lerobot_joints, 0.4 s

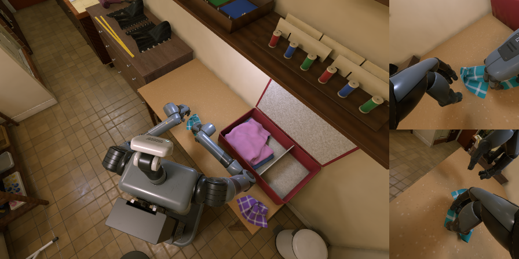R joints 28 37 -54 110 38 -59 11, 498 -16 20, -3 -4 -100, 60 80 -5, 31, tips 17 23 124, 26 70 124, 6 70 125, -13 40 67. L joints 19 25 -32 113 16 -80 30, 562 94 104, -1 -1 -100, -96 26 1, 34, tips 17 -22 123, 26 -72 124, 6 -72 124, -13 -40 67. Torso joints 658. Base. Camera -77 -187 1218, 45 15 -88, 32 -95 0
{"right_j1.pos": 27.6, "right_j2.pos": 37.3, "right_j3.pos": -54.1, "right_j4.pos": 110.0, "right_j5.pos": 37.7, "right_j6.pos": -59.0, "right_j7.pos": 11.2, "right_grip.pos": 32, "right_thumb_x.pos": 16.7, "right_thumb_y.pos": 23.1, "right_thumb_z.pos": 123.8, "right_index_x.pos": 25.6, "right_index_y.pos": 70.0, "right_index_z.pos": 124.4, "right_middle_x.pos": 5.6, "right_middle_y.pos": 70.4, "right_middle_z.pos": 125.0, "right_ring_x.pos": -13.1, "right_ring_y.pos": 40.2, "right_ring_z.pos": 67.2, "left_j1.pos": 19.1, "left_j2.pos": 24.5, "left_j3.pos": -32.0, "left_j4.pos": 112.8, "left_j5.pos": 15.8, "left_j6.pos": -80.0, "left_j7.pos": 29.9, "left_grip.pos": 35, "left_thumb_x.pos": 17.1, "left_thumb_y.pos": -21.8, "left_thumb_z.pos": 123.2, "left_index_x.pos": 25.8, "left_index_y.pos": -71.7, "left_index_z.pos": 124.5, "left_middle_x.pos": 5.6, "left_middle_y.pos": -72.1, "left_middle_z.pos": 124.4, "left_ring_x.pos": -13.1, "left_ring_y.pos": -40.3, "left_ring_z.pos": 66.7, "t1.pos": 658.5, "forward.pos": 0.0, "left.pos": 0.0, "turn_left.pos": 0.0}

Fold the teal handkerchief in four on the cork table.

{"right_j1.pos": 27.3, "right_j2.pos": 37.0, "right_j3.pos": -54.4, "right_j4.pos": 109.2, "right_j5.pos": 37.3, "right_j6.pos": -58.3, "right_j7.pos": 10.9, "right_grip.pos": 32, "right_thumb_x.pos": 16.9, "right_thumb_y.pos": 23.1, "right_thumb_z.pos": 123.9, "right_index_x.pos": 25.6, "right_index_y.pos": 70.2, "right_index_z.pos": 124.5, "right_middle_x.pos": 5.6, "right_middle_y.pos": 70.9, "right_middle_z.pos": 124.4, "right_ring_x.pos": -13.1, "right_ring_y.pos": 40.3, "right_ring_z.pos": 67.4, "left_j1.pos": 19.2, "left_j2.pos": 24.5, "left_j3.pos": -32.0, "left_j4.pos": 112.7, "left_j5.pos": 15.8, "left_j6.pos": -80.0, "left_j7.pos": 29.9, "left_grip.pos": 35, "left_thumb_x.pos": 17.1, "left_thumb_y.pos": -21.7, "left_thumb_z.pos": 123.1, "left_index_x.pos": 25.9, "left_index_y.pos": -71.4, "left_index_z.pos": 124.6, "left_middle_x.pos": 5.6, "left_middle_y.pos": -72.5, "left_middle_z.pos": 124.7, "left_ring_x.pos": -13.1, "left_ring_y.pos": -40.3, "left_ring_z.pos": 66.8, "t1.pos": 658.3, "forward.pos": 0.0, "left.pos": 0.0, "turn_left.pos": 0.0}
